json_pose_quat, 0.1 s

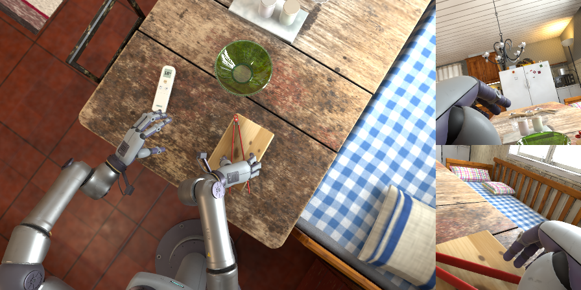R 668 105 919, 36 11 -93, 49 -86 9, 78, tips 16 4 137, 27 98 138, 6 99 138, -16 100 134. L 616 356 1001, 65 -42 -63, -74 -14 -66, 106, tips 17 13 136, 28 -115 137, 5 -116 138, -18 -116 134. Camera 608 138 1847, 7 6 -100, 48 -88 -1
{"right": {"position": [0.668, 0.105, 0.919], "rotation": [0.004, -0.946, -0.261, -0.193], "gripper": 0.078, "thumb": [0.016, 0.004, 0.137], "index": [0.027, 0.098, 0.138], "middle": [0.006, 0.099, 0.138], "ring": [-0.016, 0.100, 0.134]}, "left": {"position": [0.616, 0.356, 1.001], "rotation": [0.096, -0.630, 0.647, -0.418], "gripper": 0.106, "thumb": [0.017, 0.013, 0.136], "index": [0.028, -0.115, 0.137], "middle": [0.005, -0.116, 0.138], "ring": [-0.018, -0.116, 0.134]}}

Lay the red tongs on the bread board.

{"right": {"position": [0.664, 0.103, 0.934], "gripper": 0.077, "middle": [0.005, 0.098, 0.138], "ring": [-0.016, 0.098, 0.134]}, "left": {"thumb": [0.018, 0.013, 0.136], "middle": [0.006, -0.116, 0.138]}}
